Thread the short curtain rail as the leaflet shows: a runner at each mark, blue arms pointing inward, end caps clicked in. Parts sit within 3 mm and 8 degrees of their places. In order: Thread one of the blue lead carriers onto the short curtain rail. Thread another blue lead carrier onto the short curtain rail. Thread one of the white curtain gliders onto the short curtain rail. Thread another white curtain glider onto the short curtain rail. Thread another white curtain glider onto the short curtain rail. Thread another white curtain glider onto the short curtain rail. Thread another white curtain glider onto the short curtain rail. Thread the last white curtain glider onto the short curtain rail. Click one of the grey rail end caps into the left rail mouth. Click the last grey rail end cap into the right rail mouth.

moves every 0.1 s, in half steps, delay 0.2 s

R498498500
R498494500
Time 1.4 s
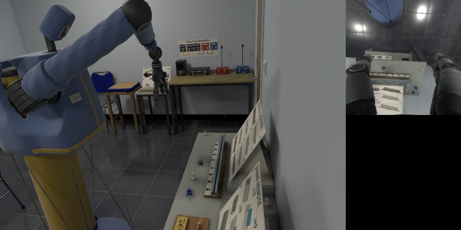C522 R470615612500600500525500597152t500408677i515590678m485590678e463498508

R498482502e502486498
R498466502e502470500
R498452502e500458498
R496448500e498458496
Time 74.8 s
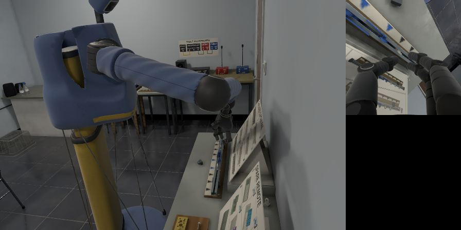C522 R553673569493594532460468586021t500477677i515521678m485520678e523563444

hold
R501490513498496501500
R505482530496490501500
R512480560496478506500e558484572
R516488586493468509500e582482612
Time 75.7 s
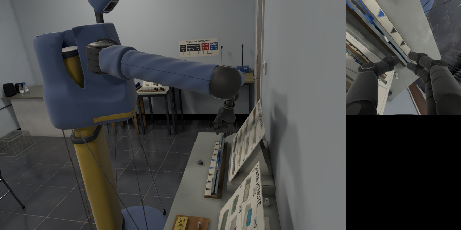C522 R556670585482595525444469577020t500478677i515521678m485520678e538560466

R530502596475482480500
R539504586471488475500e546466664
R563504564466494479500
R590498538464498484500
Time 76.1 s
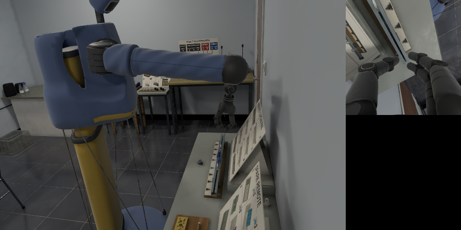C522 R563671605486599508429484569020t500478677i515521678m485520678e551556498

R607492504463504493500e514442653
R615490475466510500500
R616502456472512504500e496412645
R606526453476510505500e488442648
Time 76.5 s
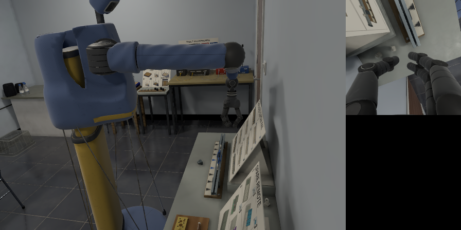C522 R580671613495599484427507568020t500478676i515521678m485521678e557547531

R590540461479508502500e484502631
R552560478487506501500e488566582
R521552488e492556541
R506542493e494540524
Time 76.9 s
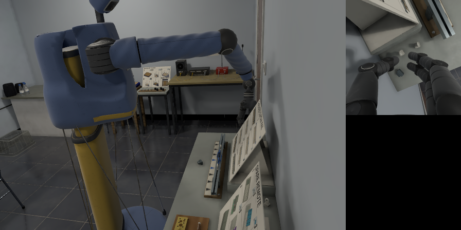C522 R601676605488594468432516571020t500478676i515521678m485521678e555539558

R499520496e497524514
R494510500499500498500e498524507
Re500514506
hold
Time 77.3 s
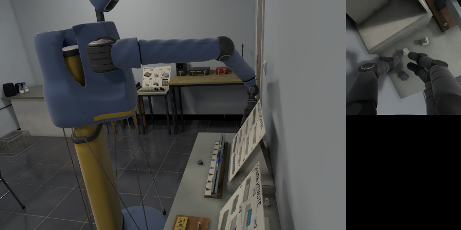C522 R605685603488593466432518572020t500478676i515521678m485521678e553546564

hold
R495500498500496500500
R492508495500492500500
R491514493500490500500
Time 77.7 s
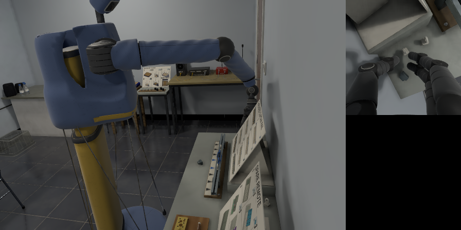C522 R605685603488593465433518572020t500478676i515521678m485521678e553547563

R490522491500490500500
R490524491500492500500
R489522489
R493514492
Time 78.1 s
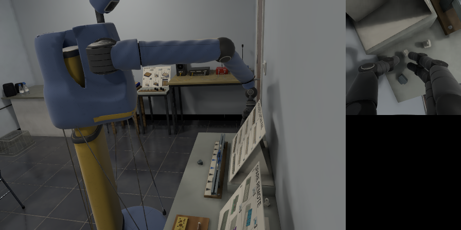C522 R603688602490593465428518567020t500478676i515521678m485521678e554548562

R496508495
R497502497
R496500500
hold
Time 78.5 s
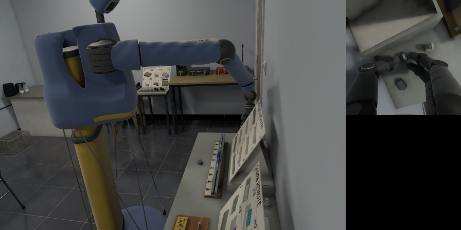C522 R603692600491593465427518566020t500478676i515521678m485521678e554550561

Rt500501500i500499500m500499500
Rt500505500i500496500m500496500
hold
Rt500505500i500496500m500496500
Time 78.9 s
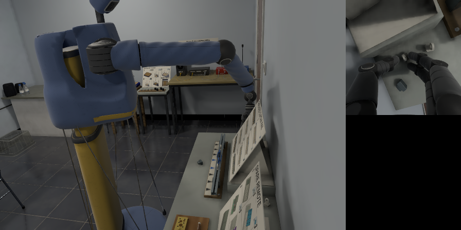C522 R602693600491593465427518566019t500479676i515521678m485520678e554550560

Rt500505500i500496500m500496500
Rt500505500i500496500m500496500
Rt500505500i500496500m500496500
Rt500505500i500496500m500496500
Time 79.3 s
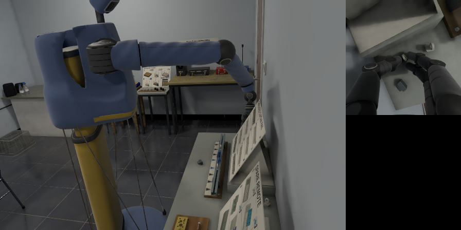C522 R602693600491593465427518566008t500485677i515516678m485515678e554550560

Rt500505500i500496500m500496500
Rt500503500i500496500m500496500
Ri500496500m500496500
Rt500502499i500499500m500499500
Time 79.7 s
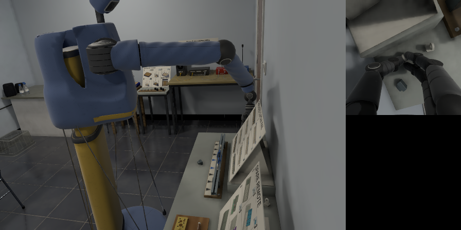C522 R602693600491593465427518566000t500491677i515511678m485511678e554550560

Rt500512494i500492496m500493496
Rt500522488i500485492m500486492
Rt500524486i500480490m500483491
Ri500482491
